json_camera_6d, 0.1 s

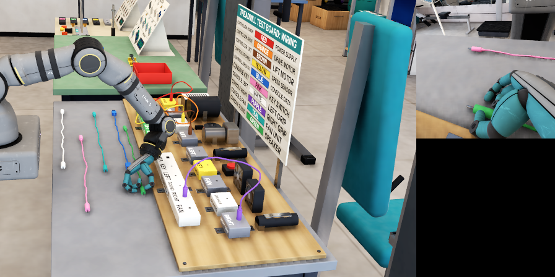R -189 152 1532, 26 91 -34, -96 22 -15, 10, tips 15 23 91, 15 55 92, 6 37 62. Base. Camera 1542, 7 -92 -38
{"arm": {"position": [-0.189, 0.152, 1.532], "rotation": [0.057, -0.361, -0.931, -0.963, 0.224, -0.146], "gripper": 0.010, "thumb": [0.015, 0.023, 0.091], "index": [0.015, 0.055, 0.092], "middle": [0.006, 0.037, 0.062]}, "base": [0.000, 0.000, 0.000]}

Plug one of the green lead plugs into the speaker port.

{"arm": {"position": [-0.197, 0.156, 1.532], "rotation": [0.149, -0.370, -0.917, -0.974, 0.104, -0.200], "gripper": 0.011, "thumb": [0.015, 0.022, 0.090], "index": [0.014, 0.055, 0.092], "middle": [0.005, 0.037, 0.063]}, "base": [0.000, 0.000, 0.000]}
